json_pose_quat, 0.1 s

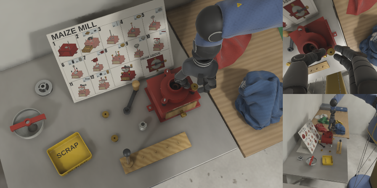R 589 -330 145, 0 1 -100, -55 -83 0, 24, tips 0 -24 176, 15 22 178, -15 23 178. Base. Camera 249 66 1213, 35 -19 -92, -50 -86 -1
{"arm": {"position": [0.589, -0.330, 0.145], "rotation": [0.003, -0.957, 0.290, 0.001], "gripper": 0.024, "thumb": [0.000, -0.024, 0.176], "index": [0.015, 0.022, 0.178], "middle": [-0.015, 0.023, 0.178]}, "base": [0.000, 0.000, 0.000]}

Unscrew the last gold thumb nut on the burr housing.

{"arm": {"position": [0.591, -0.331, 0.145], "rotation": [0.003, -0.872, 0.490, 0.001], "gripper": 0.025, "thumb": [0.000, -0.025, 0.177], "index": [0.015, 0.023, 0.178]}}
